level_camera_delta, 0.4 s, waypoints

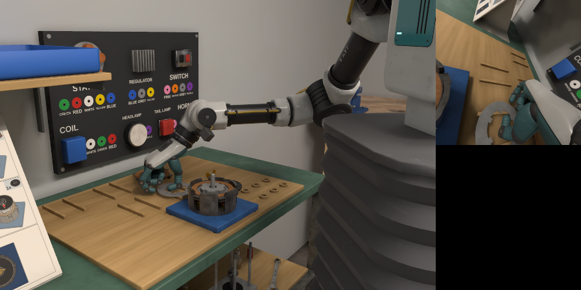R -139 391 926, -3 100 -1, -93 -3 -37, 16, tips 17 25 106, 17 69 108, 6 43 74, -10 41 66, -22 39 59. Base. Camera 405, 0 27 96, 100 -1 0

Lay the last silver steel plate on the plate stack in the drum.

R500500500500500500492t501503500i501493500m500500500r500500500l500500500 B500500500
